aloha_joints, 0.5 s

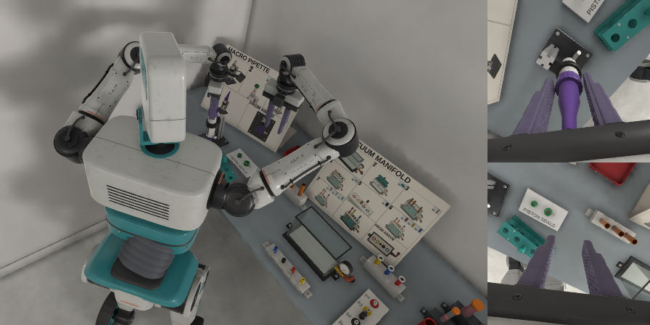R joints 142 45 -127 95 -55 91 -125, 444 -268 266, 0 0 -100, -27 -96 0, 42. L joints 118 -6 -124 55 -46 80 146, 532 -23 169, 0 0 -100, -99 -12 0, 44. Torso joints 307. Base. Camera -577 -281 1154, 67 6 -74, 26 -95 16
[2.059, -0.104, -2.158, 0.968, -0.798, 1.397, 2.543, 0.35, 2.477, 0.778, -2.209, 1.666, -0.967, 1.591, -2.179, 0.33, 0.307, 0.000, 0.000, 0.000]

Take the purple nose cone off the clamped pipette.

[2.029, -0.084, -2.082, 0.969, -0.884, 1.430, 2.068, 0.36, 2.477, 0.777, -2.209, 1.666, -0.966, 1.591, -2.179, 0.33, 0.307, 0.000, 0.000, 0.000]
